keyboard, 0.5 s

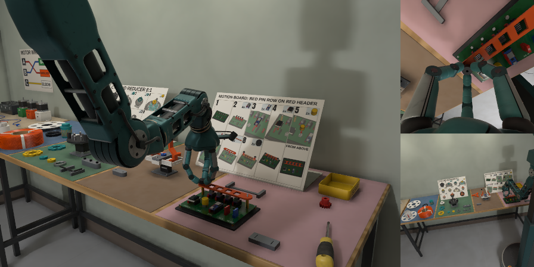R 3 349 871, 0 100 0, -32 0 -95, 17, tips 0 -16 152, 14 8 152, -15 9 152. Base. Camera 414, 0 24 97, 100 2 0

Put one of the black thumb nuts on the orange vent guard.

> z10 thumb 0 -9 2 index 9 6 2 middle -10 6 2
